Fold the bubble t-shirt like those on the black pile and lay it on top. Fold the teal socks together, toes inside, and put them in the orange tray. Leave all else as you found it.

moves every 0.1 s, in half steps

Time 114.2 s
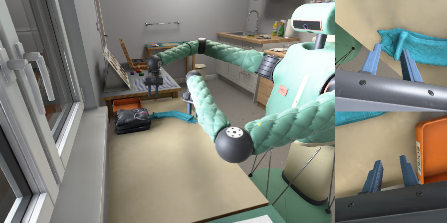C527 R470625551490599498403489476032e564562642 L530639505500600499427500568036e549600382

R490484568
R492486560502502500504
R494488542e508498506
R496490528e500498500
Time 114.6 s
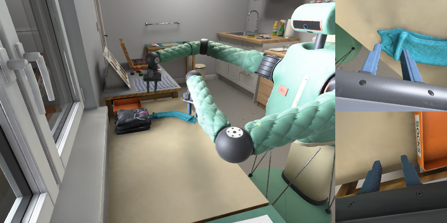C527 R468623563491600498403490477036e569564646 L530639505500600499427501568036e549600382

R500492514500500498500
R502496504
hold
hold
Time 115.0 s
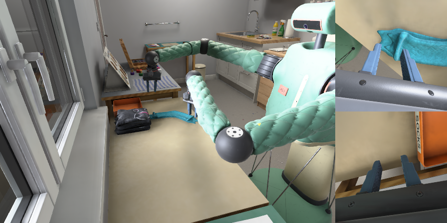C527 R467622565492600498403491477036e570564647 L530639505500600499427501568036e549600382

R502494502 L502498498502500500503
R500492506 L502500500502500502506
R498490510 L500502502
R496488514 L500504502502500502504
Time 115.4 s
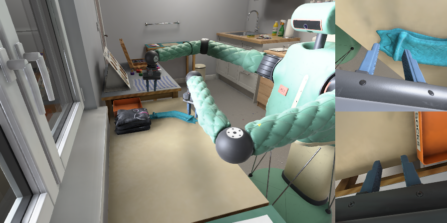C527 R467621567492600498403491477036e570564647 L529639505499600500427499568046e549601382

R496484520 L500508502502500504500
R494482522 L500510500504500504500
R494480524 L500512500
R494480524 L502514498
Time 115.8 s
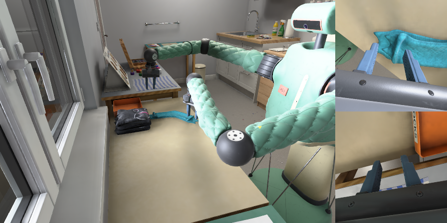C527 R465618572492600498403491477036e571564648 L529642506498600502427497568046e550603381

R494480524 L502516500
R494480524 L502516500
R496482522 L502514498
R496486518 L502512498
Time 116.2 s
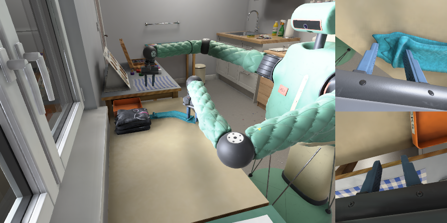C527 R464615577492600498403491477036e573564649 L529646506498600502427497568046e550605381

R498488512 L502510498
R498490508 L502506500
L502504498
hold
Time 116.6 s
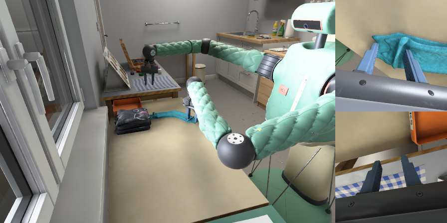C527 R463614578492600498403491477036e573564649 L529647506497600503427496568046e551606381

hold
L500504500500500500490
L498504502498500500490
L498504504498500500490
L498504504500500500490
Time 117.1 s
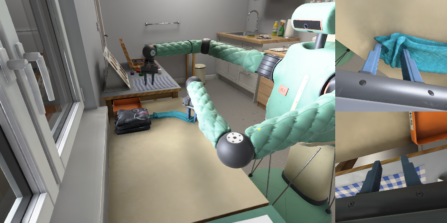C527 R463615578492600498403491477036e573564649 L528647506497600502427497568036e550605382

L496504504
L496504504500500500490
L496504504
L498504502500500500490
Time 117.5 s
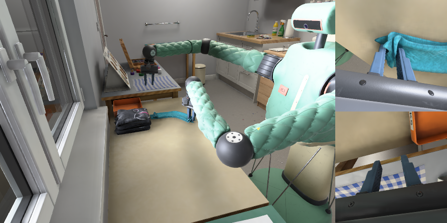C527 R463614578492600498403491477036e573564649 L527647507497600502427496568011e550605383

L496504504500500500490
L498506502498500498497
L496506504e496500512
Re490494492 L498506504500500500500
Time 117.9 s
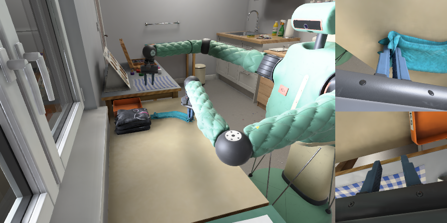C527 R463614578492600498403491477036e573564649 L526647508498600502427497568007e550605384

L496506504
L496506502
L498506502
hold
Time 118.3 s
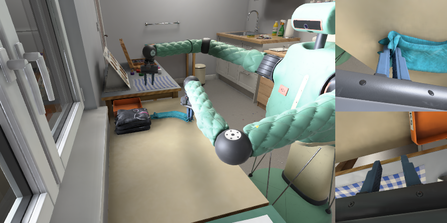C527 R463614578492600498403491477036e573563649 L526647509497600502427496568007e549604384

hold
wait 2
L500500500498498498500
L500494500496498494500
L498484502492498492500
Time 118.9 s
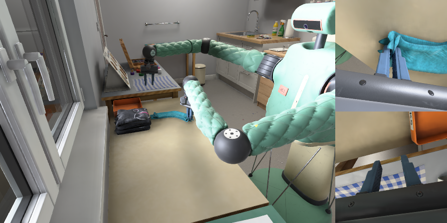C527 R463615578492600498403491477036e573563649 L525646509500600500426500568007e549604386

L498474502490498490495
L498470504490498488500e488470530
L498470502490498488500e488460528
L496472504490496488500e488456530
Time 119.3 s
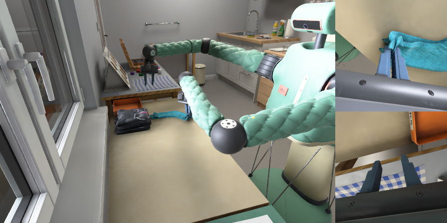C527 R463614578492600498403491477036e573563649 L524641510508599493426511566005e547598390

L494474506488494488500e488454534
L490476508488492488500e488444538
L488476512490492488500e488434544
L486478514492492488500e490438544
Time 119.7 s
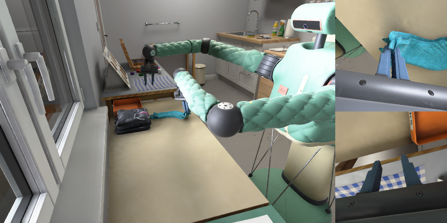C527 R463615578492600498403491477036e573563649 L522637512517598486424522561005e545585397

Re492500494 L484480514492492488500e492442548
L484484512490494488500e494452550
L484490512490494488500e494468554
L484494512492492488500e496480548
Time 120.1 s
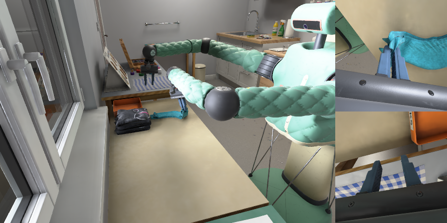C527 R463614578492600498403491477036e573563649 L518634515527594481424533556004e543574405

L484496512492492488500e496488550
L484498512492492488500e496494552
L484498512492492488500e498492550
L482500510492490488500e498492554
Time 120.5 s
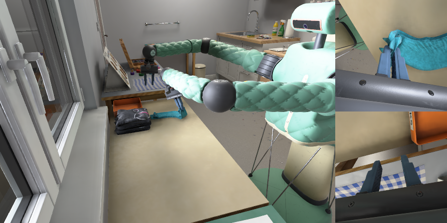C527 R463615578492600498403491477036e573563649 L514635518536590477424543549004e543570413

L482500510492490488500e498496556
L484502510492492488500
L486502508492492490500
L488506506492492490500
